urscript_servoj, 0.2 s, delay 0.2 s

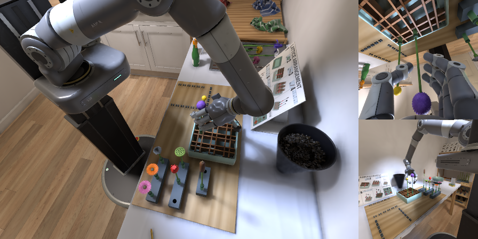R joints -24 61 0 85 -11 89 88, 433 245 215, -67 -3 -75, -10 -99 13, 26, tips 0 -25 176, 30 21 178, 0 24 179, -30 22 178. Torso joints 926. Base. Camera 682 -148 835, -42 42 -80, 79 60 -10
servoj([-0.4256, 1.0682, 0.0019, 1.4763, -0.1936, 1.5455, 1.5275])
rq_move(212)
set_thumb([0.000, -0.025, 0.176])
set_index([0.030, 0.021, 0.178])
set_middle([0.000, 0.024, 0.179])
set_ring([-0.030, 0.022, 0.178])
set_torso([0.926])
set_base([0.000, 0.000, 0.0000])

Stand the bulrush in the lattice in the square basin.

servoj([-0.4243, 1.0717, 0.0012, 1.4682, -0.1969, 1.5517, 1.5249])
rq_move(202)
set_thumb([0.000, -0.028, 0.176])
set_index([0.030, 0.025, 0.178])
set_middle([0.000, 0.027, 0.179])
set_ring([-0.030, 0.025, 0.178])
set_base([0.000, 0.000, 0.0001])
